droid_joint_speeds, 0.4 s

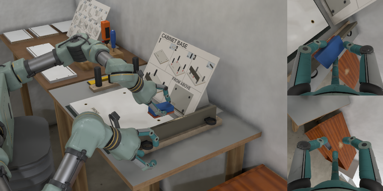R joints 63 74 -28 120 -123 93 -128, 503 -361 206, 71 28 -64, 62 -69 38, 46, tips 0 -31 147, 26 16 146, -26 15 146. L joints 109 2 -100 78 -145 104 60, 650 -20 154, 65 18 -74, 71 19 68, 50, tips 0 32 147, 29 -16 147, -29 -16 147. Torso joints 261. Base. Camera 270 -1214 858, 22 86 -47, 96 -27 -3

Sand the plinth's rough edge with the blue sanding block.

[0.00, 0.00, 0.00, 0.00, 0.00, 0.00, 0.00, 0.68, 0.000, 0.000, 0.000, 0.000, 0.000, 0.000, 0.000, 0.000, 0.000, -0.10, -0.14, -0.02, -0.20, -0.03, -0.06, 0.01, 0.76, 0.000, 0.000, 0.000, -0.003, 0.000, 0.000, 0.005, -0.001, 0.000, 0.000, 0.000, 0.000, 0.000]
